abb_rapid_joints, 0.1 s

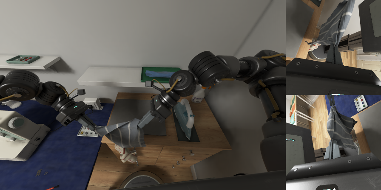R joints 96 35 -81 138 -46 15 -46, 313 -19 1184, -26 69 -68, 87 -13 -47, 2. L joints 103 59 -106 125 -46 44 -95, 344 194 1131, -43 -66 -62, -87 13 47, 2. Torso joints 825. Base. Head -5 45. Camera 131 -7 1523, 70 -6 -71, -9 -100 0
T_ROB_R: MoveAbsJ [96.2,35.1,-81.2,137.9,-45.8,14.6,-46.5], vmax, fine, tool0;
T_ROB_R: g_MoveTo 1.8;
T_ROB_L: MoveAbsJ [103.1,58.8,-106.0,125.2,-46.1,43.8,-94.9], vmax, fine, tool0;
T_ROB_L: g_MoveTo 2.0;
Set_torso [824.7];
Set_base [0.0,0.0,0.0];
Set_head [-5.0,45.1];

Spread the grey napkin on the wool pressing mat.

T_ROB_R: MoveAbsJ [96.2,35.1,-81.2,137.8,-45.7,14.6,-46.5], vmax, fine, tool0;
T_ROB_R: g_MoveTo 3.3;
T_ROB_L: MoveAbsJ [103.1,58.8,-106.1,125.2,-46.1,43.8,-95.0], vmax, fine, tool0;
T_ROB_L: g_MoveTo 2.6;
Set_base [0.1,0.0,0.0];
